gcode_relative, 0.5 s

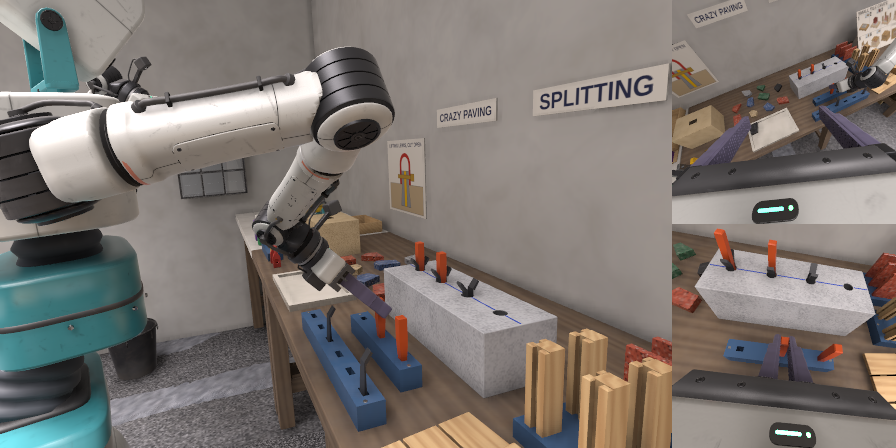R 516 -178 98, 67 -20 -71, -28 -96 0, 13. L 348 256 433, 69 -42 -59, -55 -83 -5, 128. Base. Camera 71 -738 399, 53 83 -19, 83 -55 -7

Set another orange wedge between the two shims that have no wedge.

T1 G91 G1 X-0.3 Y-0.1 Z23.3 A0.0 B0.0 C0.0 S8.5
